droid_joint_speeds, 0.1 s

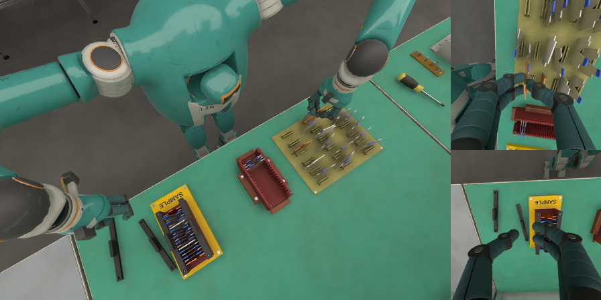R joints 80 104 -52 117 112 -98 -53, 342 -389 236, 0 0 -100, 0 100 0, 21, tips 0 -20 145, 12 18 147, -12 18 147. L joints 126 80 -115 124 -68 71 61, 356 247 147, -6 1 -100, 100 6 -6, 0, tips 0 6 145, 12 -7 146, -12 -7 146. Torso joints 480. Base. Camera 500 -175 713, -32 17 -93, 53 85 -3

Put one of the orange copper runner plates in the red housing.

[0.00, 0.00, 0.00, 0.00, 0.00, 0.00, 0.00, 0.83, 0.000, 0.000, 0.000, 0.000, 0.000, 0.000, 0.000, 0.000, 0.000, -0.02, -0.88, 0.32, -0.13, 0.19, -0.15, 0.62, 1.00, 0.000, 0.000, 0.000, 0.000, 0.000, 0.000, 0.000, 0.000, 0.000, 0.000, 0.000, 0.000, 0.00]
